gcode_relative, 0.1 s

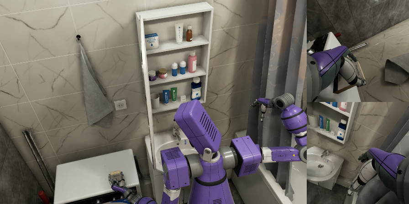R 232 -396 1355, 10 19 -98, 99 -5 9, 96, tips 15 -12 123, 21 106 124, 4 106 125, -13 107 122. L 324 517 944, 97 -1 23, 0 -100 -6, 44, tips 16 -6 124, 15 -85 126, 6 -45 63, -10 -43 56. Camera -734 398 2417, 76 -13 -64, -23 -97 -7

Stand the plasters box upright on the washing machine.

T2 G91 G1 X0.1 Y0.3 Z-1.3 A-0.6 B-0.2 C0.0 S29.0
